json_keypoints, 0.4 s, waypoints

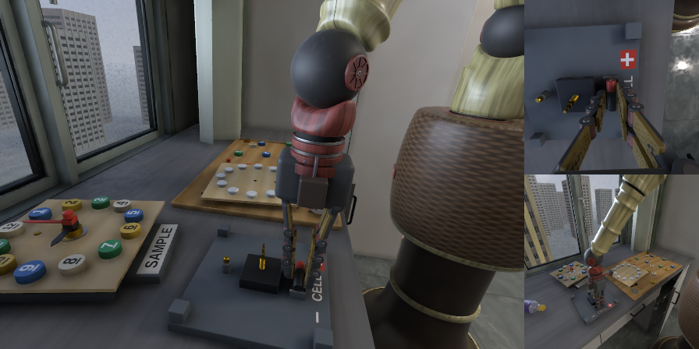R 353 518 53, 0 0 -100, -98 -20 0, 18. Base. Camera 300 835 334, 34 -86 -39, -92 -38 5
{"arm": {"points": [353.1, 518.0, 173.1, 372.0, 522.0, 53.1, 334.3, 514.2, 53.1]}, "base": [0.0, 0.0, 0.000]}

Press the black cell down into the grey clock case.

{"arm": {"points": [352.7, 517.8, 173.0, 372.7, 522.0, 53.0, 332.7, 513.6, 53.0]}, "base": [0.0, 0.1, 0.000]}
